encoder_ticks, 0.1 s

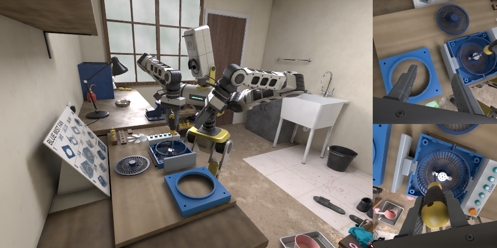R joints 130 6 -110 90 -49 79 72, 380 33 218, 0 0 -100, 2 -100 0, 32. L joints 145 58 -127 102 -49 67 154, 456 219 282, 27 -46 -84, -86 -50 0, 56. Torso joints 370. Base. Camera 990 535 514, -77 -53 -36, -58 82 3
3532,2114,798,3074,1492,2944,2862,32,3697,2713,601,3203,1496,2811,3797,56,370,0,0,2048

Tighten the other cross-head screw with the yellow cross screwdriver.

3482,2128,856,3074,1434,2984,2573,0,3697,2713,600,3204,1495,2811,3797,56,370,0,0,2048
